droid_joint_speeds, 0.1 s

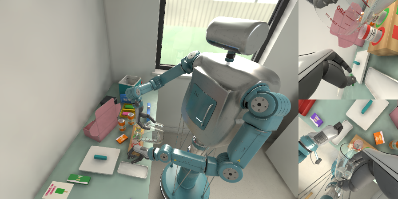R joints 45 24 -48 91 74 -101 76, 365 -68 235, -74 48 -47, 50 -7 -86, 42, tips 15 18 125, 21 75 125, 4 76 124. L joints 15 13 -40 84 -3 -22 -6, 511 45 102, 59 1 -80, -54 74 -39, 6, tips 15 -32 124, 16 -62 125, 6 -44 74. Torso joints 455. Base. Camera 568 497 837, -25 -78 -57, -96 28 4

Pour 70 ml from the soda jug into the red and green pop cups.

[0.01, -0.01, 0.00, -0.01, 0.00, -0.01, 0.01, 0.72, 0.000, 0.000, 0.000, 0.000, 0.000, 0.000, 0.000, 0.000, 0.000, 0.00, 0.00, 0.00, 0.00, 0.00, 0.00, 0.00, 0.93, 0.000, 0.000, 0.000, 0.000, 0.000, 0.000, 0.000, 0.000, 0.000, 0.000, 0.000, 0.000, 0.00]
